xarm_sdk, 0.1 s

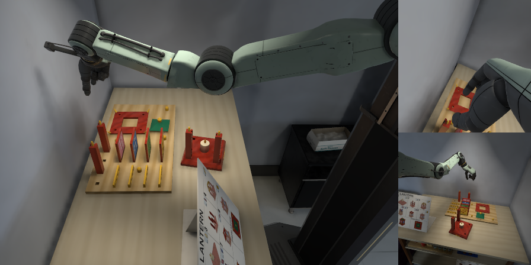R 747 -480 333, 24 -8 -97, -31 -95 0, 26, tips 20 25 149, 19 88 150, 8 52 89, -14 49 80. Base. Camera 648 402 846, -24 -71 -66, -96 29 3
arm.set_servo_cartesian([746.8, -480.0, 333.2, -179.9, -14.4, -18.1])
arm.set_gripper_position(195)
arm.move_thumb(19.6, 24.6, 148.5)
arm.move_index(19.5, 88.0, 149.8)
arm.move_middle(8.2, 52.1, 88.9)
arm.move_ring(-13.6, 48.7, 79.6)
base.move(0.0, 0.0, 0.0)

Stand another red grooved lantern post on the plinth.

arm.set_servo_cartesian([746.9, -480.2, 314.0, -179.9, -14.4, -18.1])
arm.set_gripper_position(196)
arm.move_thumb(19.6, 23.9, 148.5)
arm.move_index(20.1, 87.5, 150.3)
arm.move_middle(8.1, 52.3, 89.2)
arm.move_ring(-13.7, 48.7, 79.7)
base.move(0.1, 0.0, 0.0)
